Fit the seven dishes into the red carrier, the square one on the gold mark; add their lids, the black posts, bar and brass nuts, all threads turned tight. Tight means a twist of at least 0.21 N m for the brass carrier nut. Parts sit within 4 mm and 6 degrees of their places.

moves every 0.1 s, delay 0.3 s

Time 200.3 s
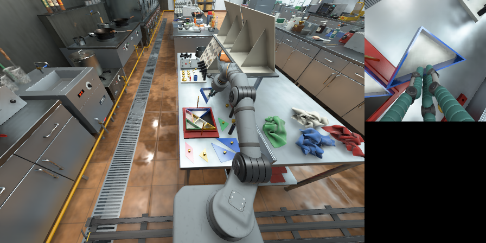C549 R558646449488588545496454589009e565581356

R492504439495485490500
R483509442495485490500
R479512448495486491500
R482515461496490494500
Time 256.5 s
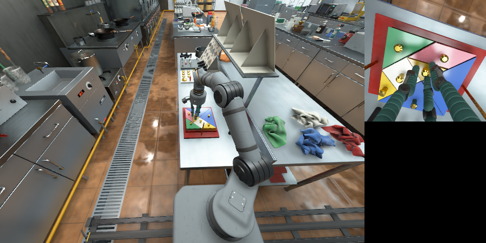C549 R522657402499600500412499547032e543573348

hold
R500498500
R500493500e500495500
R500486500e500488500
R500479500e500482500
R500476500e500479500
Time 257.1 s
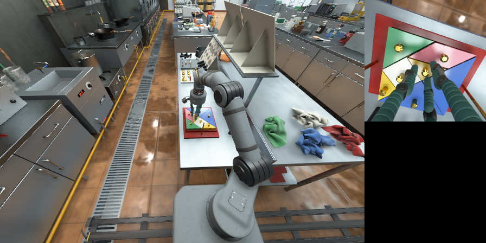C549 R522657402499600500412499547033e543573348

R500477500e500479500
R500480500e500480500
R500481500e500480500
R500479500e500479500
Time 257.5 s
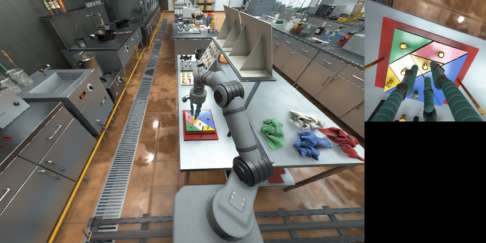C549 R522655403499600500412499547033e543573348

R500479500e500479500
R500479500e500479500
R500480500e500479500
R500479500e500479500
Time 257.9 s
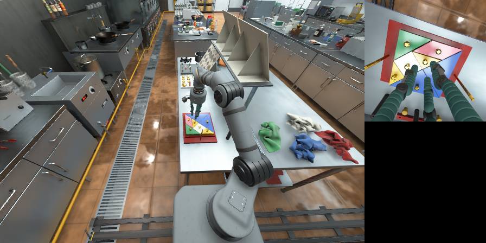C549 R522655402499600500412499547033e543573348

R500480500e500479500
R500484500e500481501
R500491500e500487501
hold
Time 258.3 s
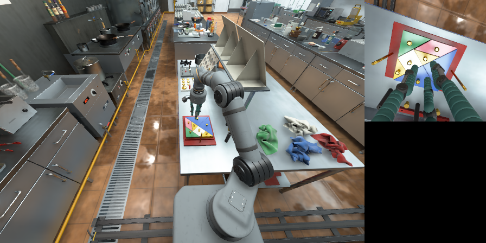C549 R522655402499600500412499547033e543573348

hold
hold
hold
R512502492500499500509
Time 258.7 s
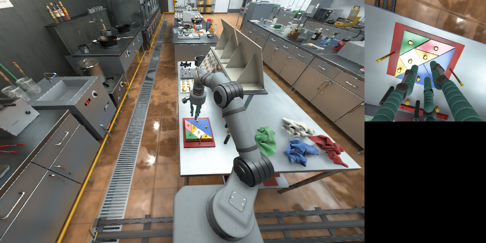C549 R522657403499600500412499547033e543573348

R527505484500497500500
R542508477500493500500
R550510472500488500500
R554512470500485500500
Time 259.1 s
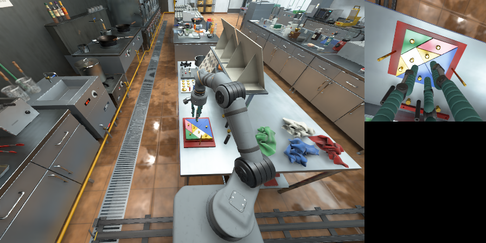C549 R526658400499600500411499546034e545572347

R555512471499484500500
R556513473499484500500
R555514476499484500500
R556515478499484500500
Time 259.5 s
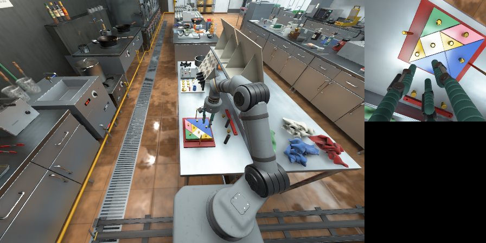C549 R547663389500600501404499529042e558567337

R554514481500486500500e531505487
R544512487500490500500
R530508493500495499500
R515504498499498499500
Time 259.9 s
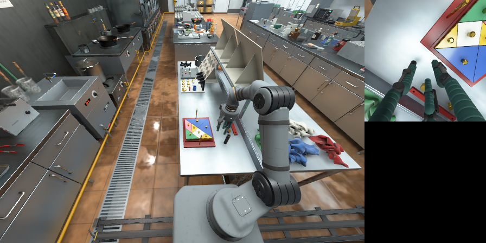C549 R571669378500600500400500506042e572565329

hold
hold
hold
R500500500
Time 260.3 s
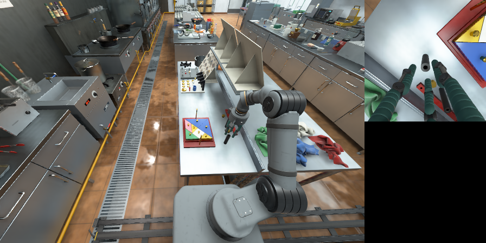C549 R582672375500600500400500498042e580567326

hold
R500502500
R500506501501500500500
R500512501
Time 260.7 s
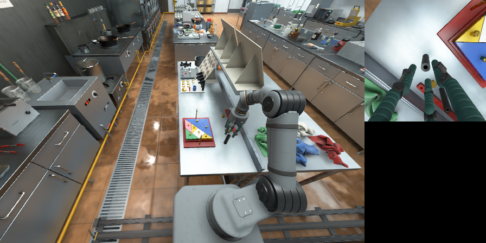C549 R582672375500600500400500498042e580567326

R500518500
R500519500
R500515500
R500509500
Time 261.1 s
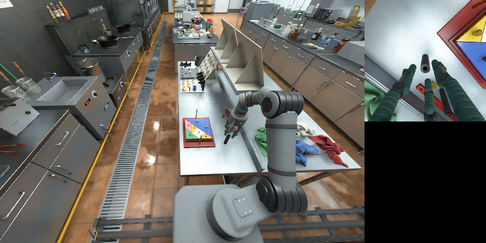C549 R582676376500600500400500498042e580568327

hold
hold
hold
R500500500500500500470
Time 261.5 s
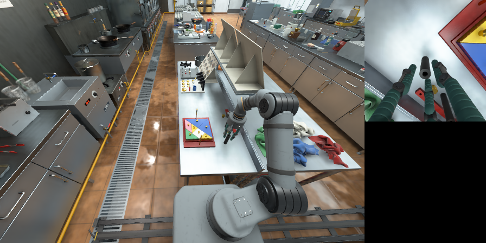C549 R582681376500600500400500498042e580571329

hold
hold
hold
hold
hold
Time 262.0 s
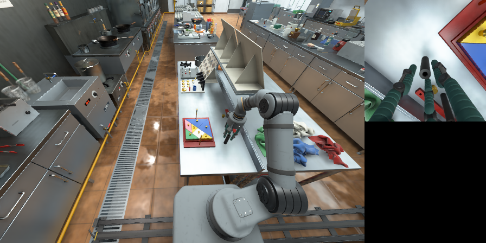C549 R582681376500600501400500498038e580571329

hold
hold
R497492500
R493479500
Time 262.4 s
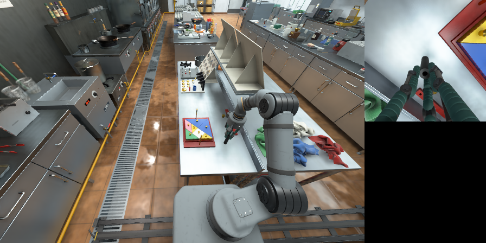C549 R582681376500600501400500498023e580571329

R482466499
R470457497
R460454496
R455454495
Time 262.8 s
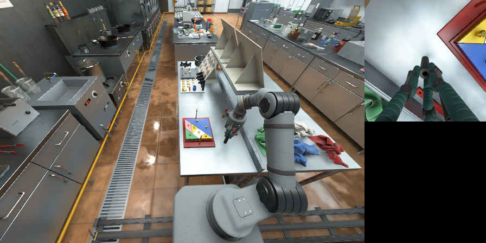C549 R581677376500600501400500498023e579569328

R452457494
R449460494
R445466493
R443474492e476496496
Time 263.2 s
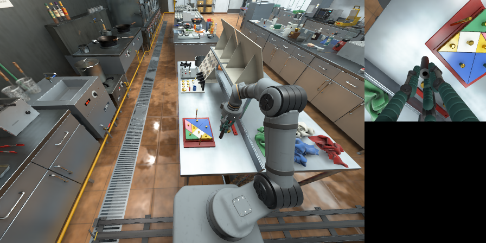C549 R566658374500600501400500498023e571559321

R449484493
R462497494
R477504497
R490503499
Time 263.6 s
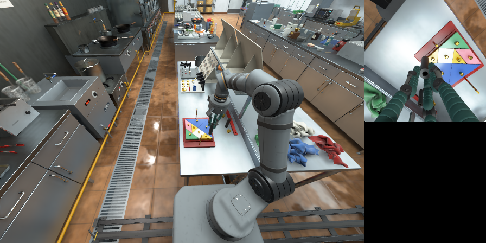C549 R543643371500600501400500498023e561554317

hold
hold
hold
R500503500500500501500
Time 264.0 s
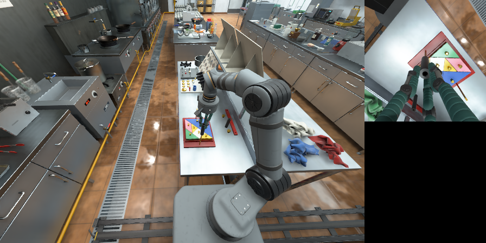C549 R531643370500600500400500498023e556554318

R500506500
R500507500
R500506500
R500506500
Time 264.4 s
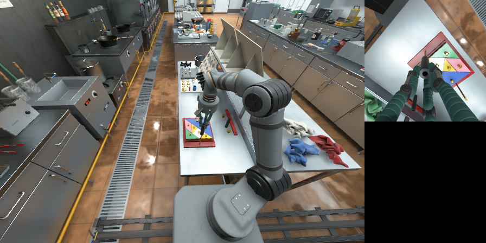C549 R531643370499600501400499498023e556554318

R500506500
R500509500
R500514500
R500524500
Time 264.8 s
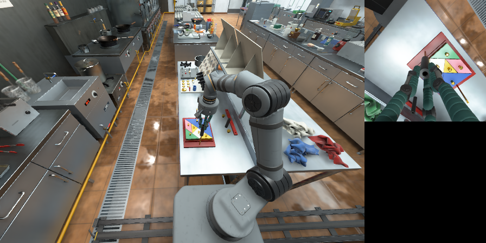C549 R531646370499600500400499498023e556555319

R500533500
R500540501
R500543501
R500539500
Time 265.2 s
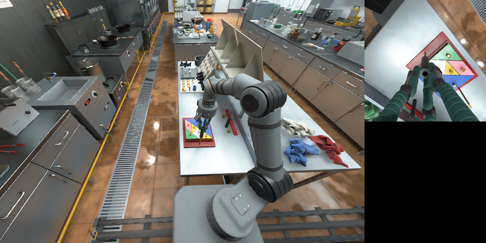C549 R531653370499600500400499498023e555557321

R500533500
R500523500
R501515500
R500507500
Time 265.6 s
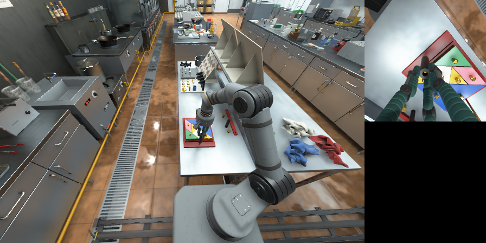C549 R531671370499600500400499498023e552564326

hold
hold
R501502490
R501502480e502497485
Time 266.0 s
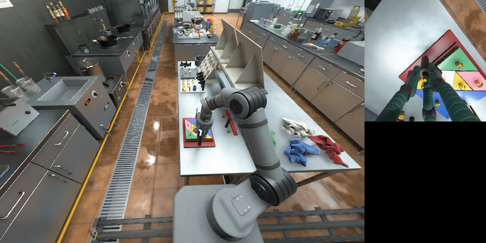C549 R531677370499600501400499498023e551567329

R502502470e503496481
R502502463
R502502464
R502502470
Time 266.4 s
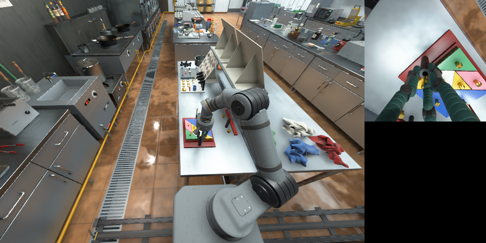C549 R531677368499600503400499498023e552566324

R502502479
hold
R501502490
hold
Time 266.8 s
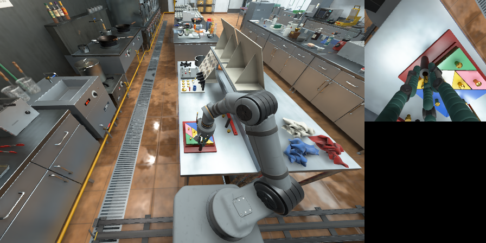C549 R531677358498600504400499498023e553563317

R501502492498500499529
hold
hold
hold
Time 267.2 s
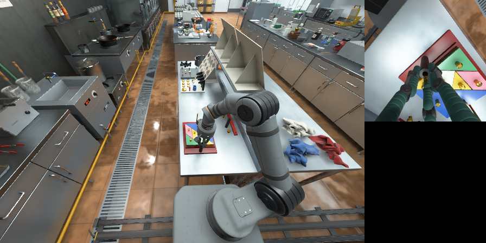C549 R532677356498600502400498498023e553563317

hold
hold
R500500500
hold
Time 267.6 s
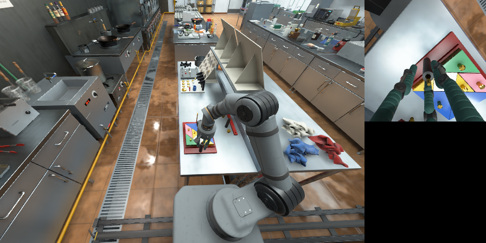C549 R532678355499600501400499498042e552563318

R500497499
R500484500
R501469502
R509460511501500500500
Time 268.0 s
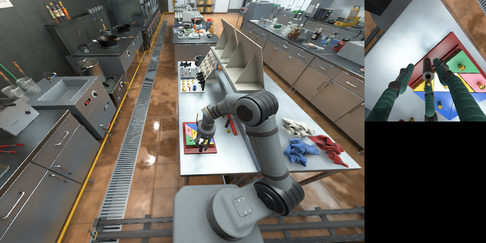C549 R532678355499600501400499498052e552563318

R519460523503500499500
R530473538505500498500
R539487548506500497500
R543498551507500496500
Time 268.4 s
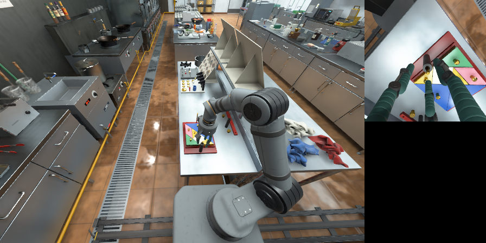C549 R533666357499600502400499498052e556558314

R545503551508500496500
R546506550509500497500
R547508549509500497500e518519519
R549511548509499496500
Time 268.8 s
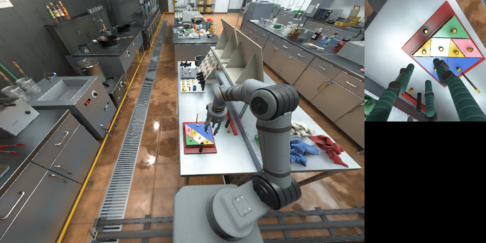C549 R548659375502600510400503498052e562558318

R550514545508499496500
R550516542509499497500
R550518538509500497500
R543516527507500497500
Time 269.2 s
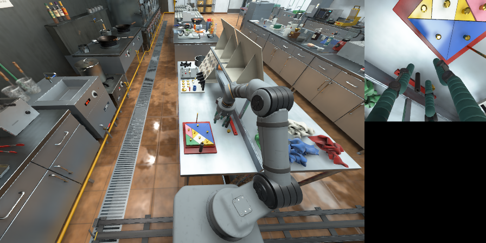C549 R568662395507598520400507498052e570565327

R531512516505500498500
R516507507
R506502502502500499500
hold
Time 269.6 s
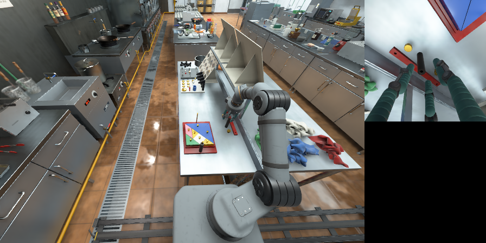C549 R588669410510595530401511498052e578573335

hold
R502514506
R504526510
R504528510
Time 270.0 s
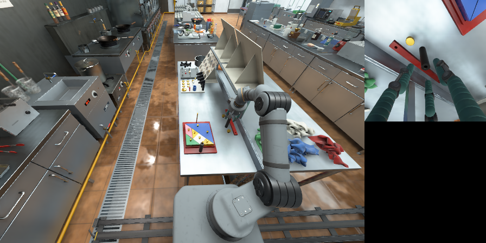C549 R593671412511594532401512499052e580575336

R503519507
R501509503
hold
R500500500
